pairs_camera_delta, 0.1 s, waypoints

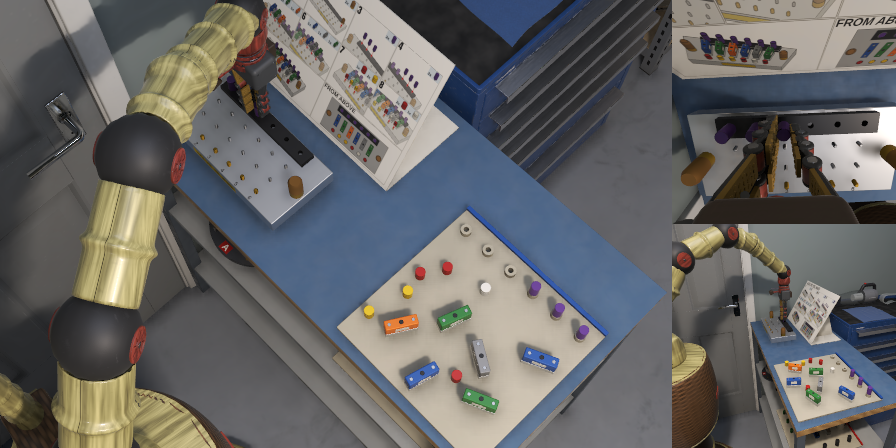R -143 -219 1820, 3 40 92, 68 67 -31, 15. Camera 1658, -3 -40 -92

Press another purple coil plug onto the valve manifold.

position x=+0 y=-1 z=+0 rotation rx=+0.1 ry=+0.4 rz=+0.3 grip=+10
